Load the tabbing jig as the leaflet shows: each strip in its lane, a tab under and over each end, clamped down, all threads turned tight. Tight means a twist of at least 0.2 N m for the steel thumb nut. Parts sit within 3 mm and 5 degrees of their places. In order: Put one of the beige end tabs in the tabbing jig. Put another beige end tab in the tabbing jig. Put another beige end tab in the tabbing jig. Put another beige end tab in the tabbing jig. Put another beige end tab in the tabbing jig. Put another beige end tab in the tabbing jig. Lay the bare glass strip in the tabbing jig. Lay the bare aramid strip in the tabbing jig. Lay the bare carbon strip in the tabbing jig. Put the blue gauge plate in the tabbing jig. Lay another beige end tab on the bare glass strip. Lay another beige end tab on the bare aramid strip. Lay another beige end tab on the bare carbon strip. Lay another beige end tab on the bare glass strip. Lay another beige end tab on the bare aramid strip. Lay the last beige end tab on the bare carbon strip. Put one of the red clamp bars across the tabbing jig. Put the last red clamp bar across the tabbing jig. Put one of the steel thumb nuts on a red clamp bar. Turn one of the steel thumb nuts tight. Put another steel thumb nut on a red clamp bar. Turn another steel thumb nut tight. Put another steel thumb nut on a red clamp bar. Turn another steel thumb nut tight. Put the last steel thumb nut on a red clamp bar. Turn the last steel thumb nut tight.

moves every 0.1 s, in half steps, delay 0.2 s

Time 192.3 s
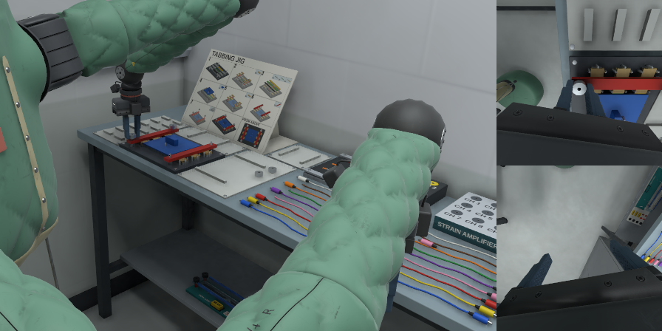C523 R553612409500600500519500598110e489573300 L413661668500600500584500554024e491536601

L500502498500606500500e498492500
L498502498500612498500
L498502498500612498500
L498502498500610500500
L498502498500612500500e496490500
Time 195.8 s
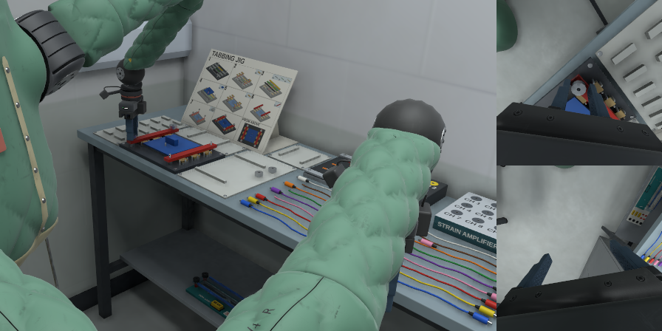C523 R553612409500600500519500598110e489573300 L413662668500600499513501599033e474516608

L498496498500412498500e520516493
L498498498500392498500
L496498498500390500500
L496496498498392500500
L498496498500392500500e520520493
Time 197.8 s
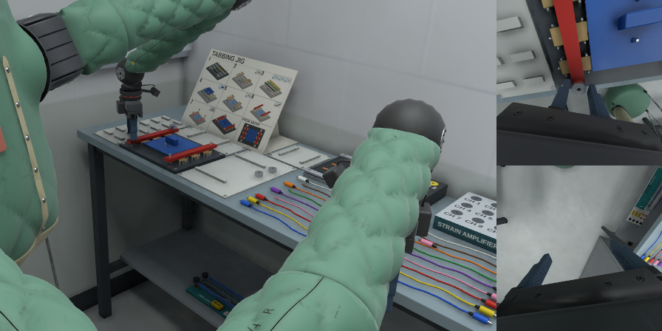C523 R553612409500600500519500598110e489573300 L413661668500600500558500418033e489532602

L498496500500390500500e510510494
L498498498500388500500
L498498498500390500500
L498496498500390500500
L498496498500396500500e510508494
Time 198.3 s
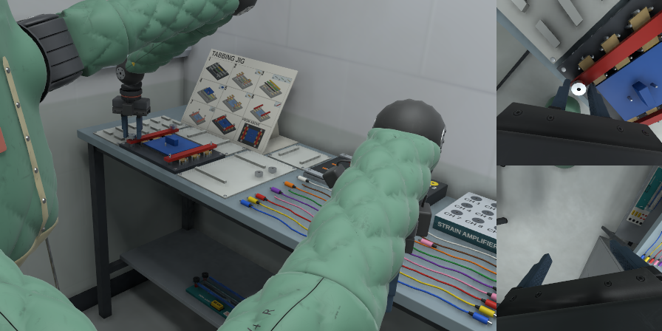C523 R553612409500600500519500598110e489573300 L413661668500600500600500508033e491535601

L498498498500434500500
L498498498500476500500
hold
L496496498500500500479
hold
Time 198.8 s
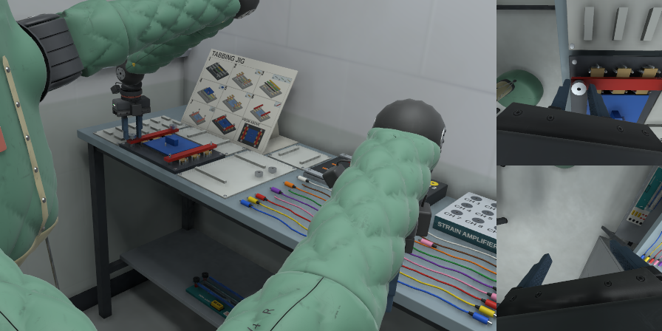C523 R553612409500600500519500598110e489573300 L413661668500600500583500556033e492536601

hold
hold
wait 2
L498496500500548500500
L498496500500594500500
L498496500500610500500e500490498
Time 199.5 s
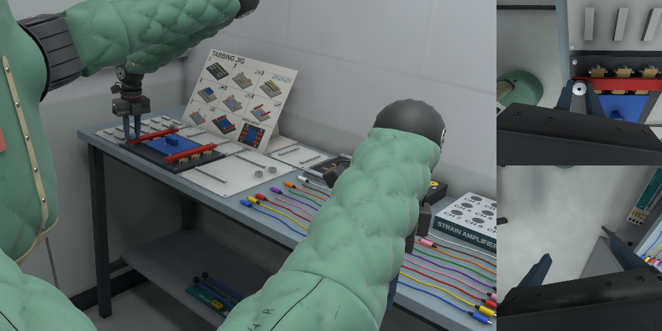C523 R553612409500600500519500598110e489573300 L413661668500600500590500544023e491536601

L498496500500612498500
L498496500500610498500
L498496500502608500500
L500496500502612498500e496488500
L500496500500612498500
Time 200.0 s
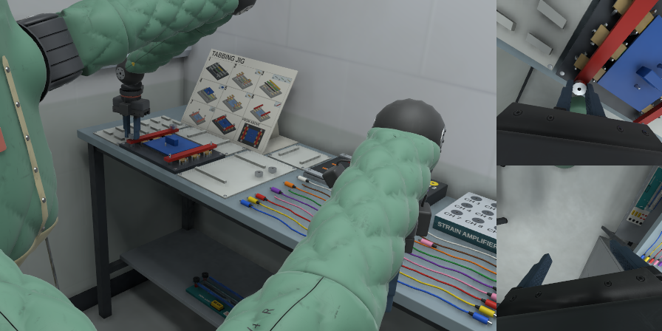C523 R552612409500600500519500598110e489573300 L413661668500600500583500445023e490534602

L498496500500610500500
L498496500500610498500e496486500
L500496498500610498500
L500496498500608500500
L500496498500608498500e492486502
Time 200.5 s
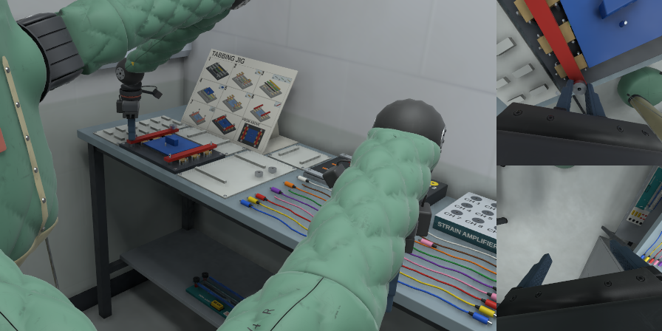C523 R553612409500600500519500598110e489573300 L413661668500600500493500400023e488530603

L500496498500610498500
L498496498500612500500
L500496498500608500500e492486502
L500496498500612498500
L500496498500610498500
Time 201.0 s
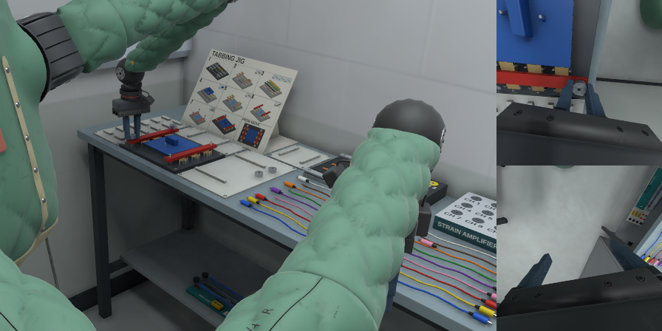C523 R553612409500600500519500598110e489573300 L413661668500600500411500455023e485526604

L498496498500610500500
L498496498500612500500e488482502
L500496498500612500500
L498496498500610498500
L498496498500610498500
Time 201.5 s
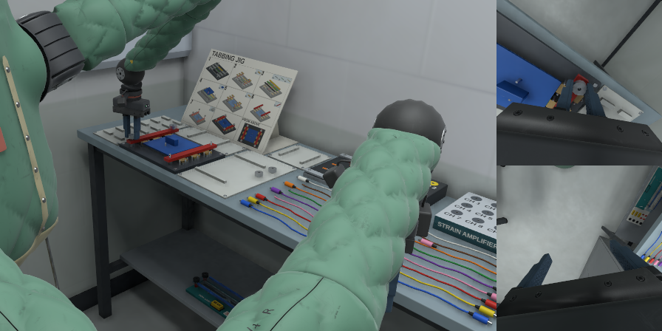C523 R553612409500600500519500598110e489573300 L413662668500600500416500555023e481522606

L498496498500610500500e484480505
L498496498500610500500
L498496498500600500510
L498496498500564500500
hold
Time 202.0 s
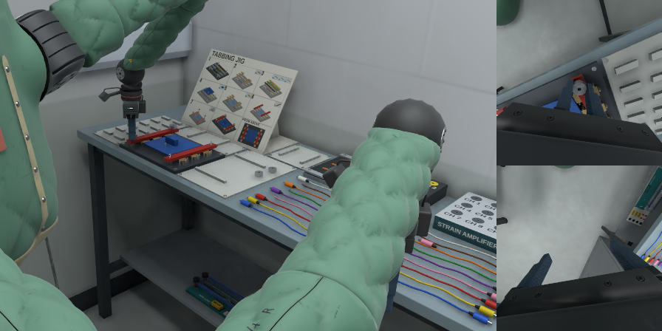C523 R552612409500600500519500598110e489573300 L413662668500600500502500600023e475516607

hold
hold
hold
L498496498500454498500
L498496498500408498500
L498498498500390500500e524522491
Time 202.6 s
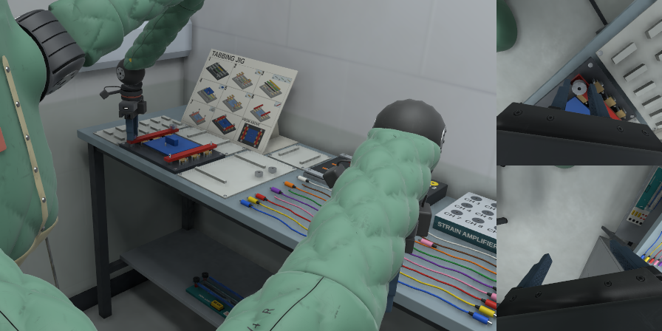C523 R553612409500600500519500598110e489573300 L413661668500600500509500600033e476517607

L498498498500388500500
L498498498500388500500
L498496498500390500500
L496496500500390500500e520522493
L496496500500390500500
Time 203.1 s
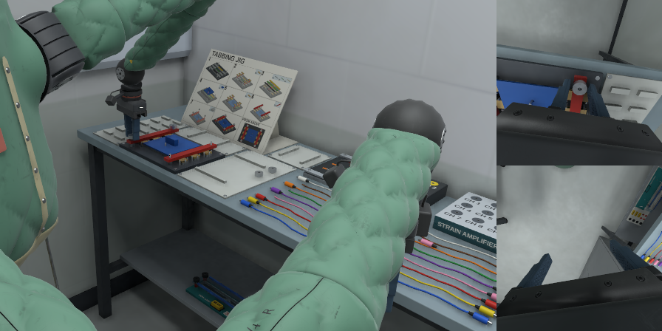C523 R553612409500600500519500598110e489573300 L413662668500600500419500559033e481522605

L498498498500390500500
L498498498500388500500e518516491
L498496498500388498500
L498496498500392498500
L498496498500390500500
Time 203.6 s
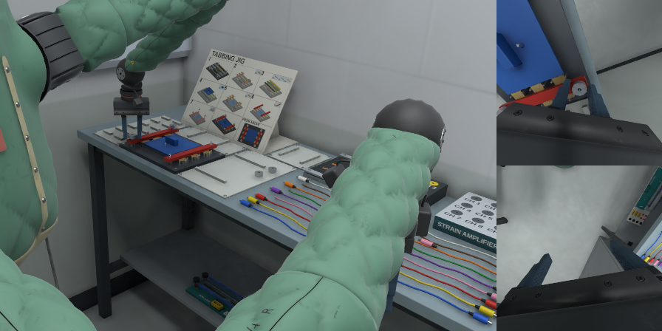C523 R553612409500600500519500598110e489573300 L413662668500600500409500459033e485527604

L498496498500390500500e516514491
L498498498500390500500
L498498500500390500500
L498496500500388500500e512512494
L498496498500392500500
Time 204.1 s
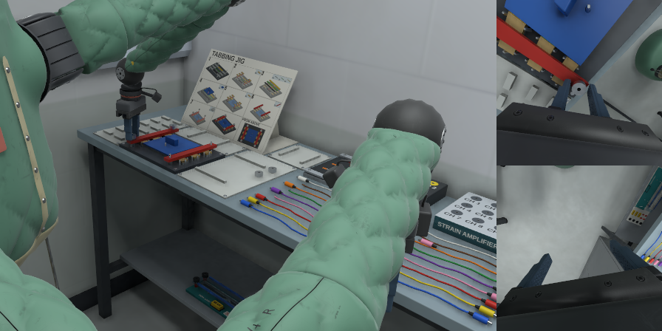C523 R553612409500600500519500598110e489573300 L413662668500600500489500401033e488531603

L496496498500390500500
L496496498500388500500
L498498498500388500500e508510496
L500498498500390500500
L498496498500388500500
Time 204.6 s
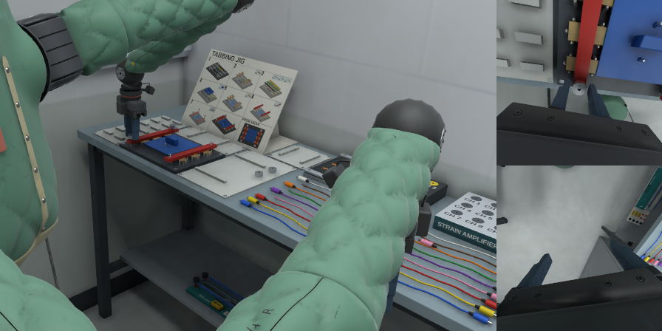C523 R553612409500600500519500598110e489573300 L413661668500600500580500440033e490534602

L498496498500390500500
L498498498500388500500e510510494
L498498498500398500500
L496496498500436500500
L496496500500480500500
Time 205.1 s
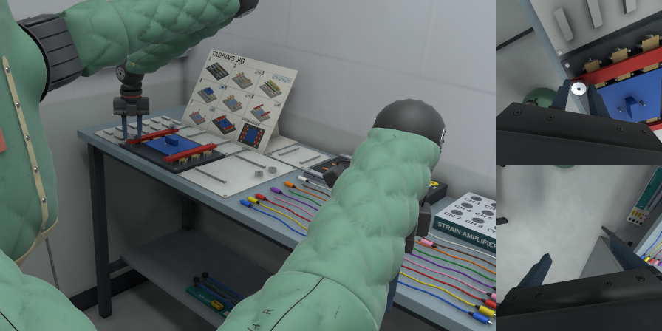C523 R553612409500600500519500598110e489573300 L413662668500600500592500539033e491536601

L498496500500496500500
L498498498500500500479
hold
L498496498
hold
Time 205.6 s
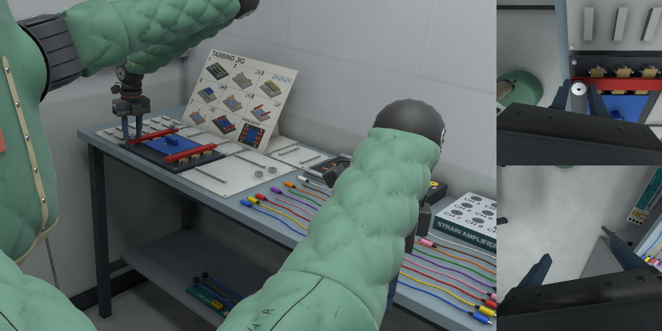C523 R553612409500600500519500598110e489573300 L413662668500600500583500555033e492537601

hold
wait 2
L498496500500546500500
L498496500500592500500
L498496498502608500500e496486500
L498496498502612498500
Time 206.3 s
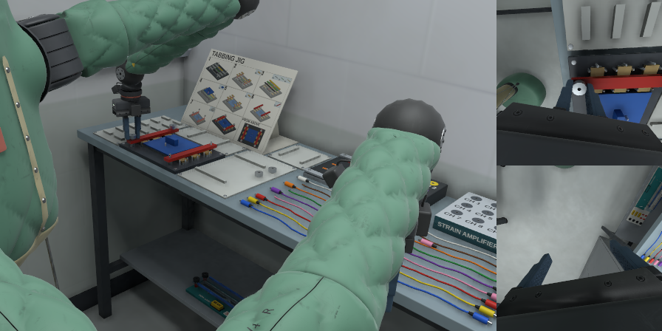C523 R553612409500600500519500598110e489573300 L413662668500600500594500534024e491536601

L498496498500610498500
L498496498500610500500
L500496498500610500500
L500496498500610500500e496488500
L498496498500612500500
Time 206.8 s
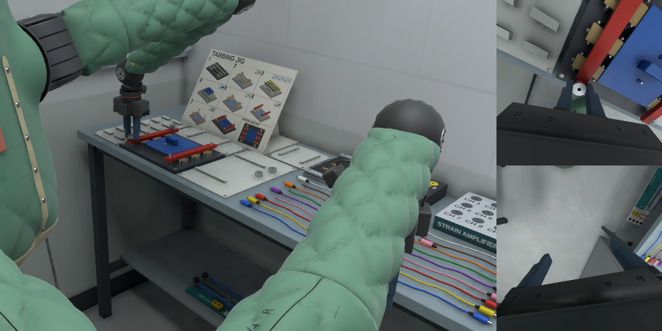C523 R553612409500600500519500598110e489573300 L413662668500600500577500436023e490534602

L498496498500610500500
L498496498500610500500
L498496498500610500500e492484502
L498496498500610500500
L498496498500608500500
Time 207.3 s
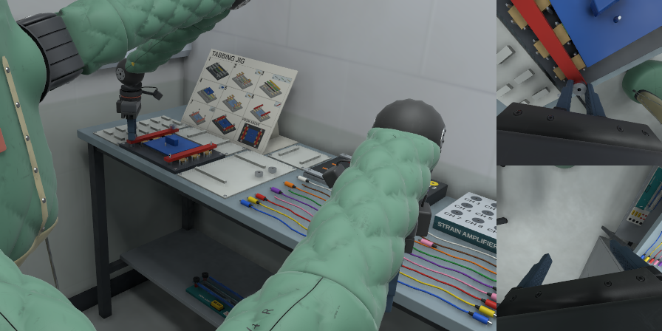C523 R553612409500600500519500598110e489573300 L413662668500600500483500401023e487530603

L498496498500610500500
L500496498500610500500
L498496498500612500500e490484502
L498496498500610500500
L498496498500610500500
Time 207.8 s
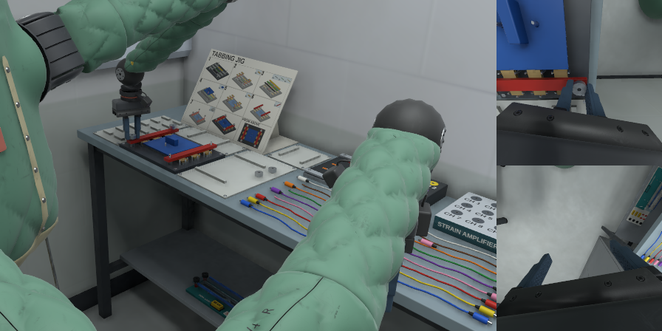C523 R553612409500600500519500598110e489573300 L413662668500600500406500465023e484526604

L498496498500610500500e488486504
L500496498500612500500
L498496498500608500500
L498496498500610500500
L498496498500612500500e484480505
